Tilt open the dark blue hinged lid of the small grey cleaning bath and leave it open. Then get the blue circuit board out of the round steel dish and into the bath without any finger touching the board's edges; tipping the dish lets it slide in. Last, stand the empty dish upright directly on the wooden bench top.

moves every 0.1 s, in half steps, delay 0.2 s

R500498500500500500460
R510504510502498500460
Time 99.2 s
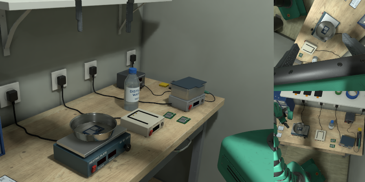C520 R483528431501600500402501482110e540448415

R527514526506498501460
R546524542507496504500
R556532554509494504500
R562534564511492504500
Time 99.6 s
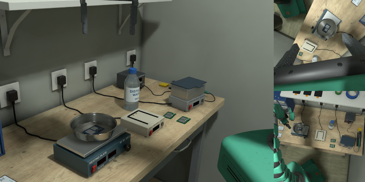C520 R487531435500600503402501481110e543448416

R564538566513492505500
R568538565513494505460
R568536565513494505460
R566536569513492505460
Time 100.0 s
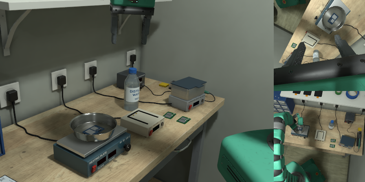C520 R501539449496599510403498475066e554448420

R568536569513492505463
R568536567515494505500
R568538567515494505500e548514526
R568538567513494505500
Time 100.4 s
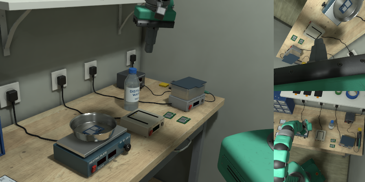C520 R515548463491598518405497469000e565449426

R566536569513494505500
R566536567513492505500
R568534569513492505500
R568536569513494505500
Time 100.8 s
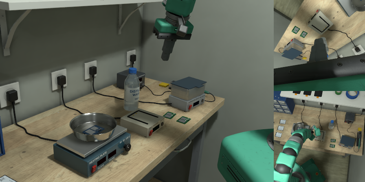C520 R530557478486595527407496464000e575453432

R568536569515494505500
R568534569515494505500
R568536569513494505500
R568536569513494505500
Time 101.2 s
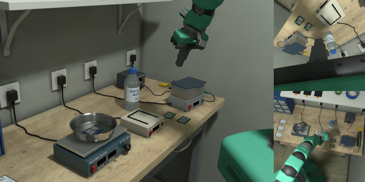C520 R544566493480592535409496458000e584458441

R569536569513494505500
R569536569514494503500
R569536571515494505500
R569536569515494505500
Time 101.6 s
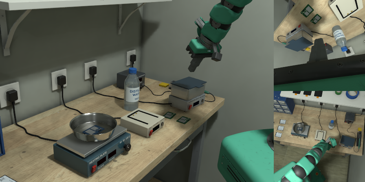C520 R559574508474587541412496453000e593464452

R570538567513494505500
R568536569513492505500
R569536569514494503500
R568534569514494503500e565552552
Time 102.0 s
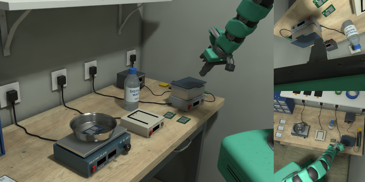C520 R573583522468582547415497448000e606473464

R566534565513494505500e572554547
R560530555511496504500e568550538
R544520544510496502500e556540528
R529512528506498501500e533526517
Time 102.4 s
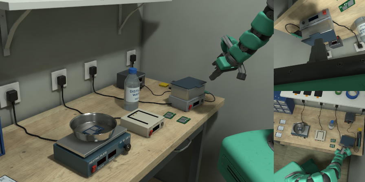C520 R587591536463577552418499443000e623485476

R515504515e509510508
Re495500503
hold
hold
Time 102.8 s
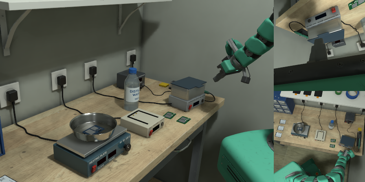C520 R592594541461574554419500442000e632491480

hold
hold
R502496498
R502494498
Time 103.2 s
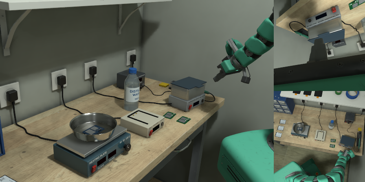C520 R592594541461574554419500442000e631491480

hold
hold
R498502502502500500500
R490522508507500504500
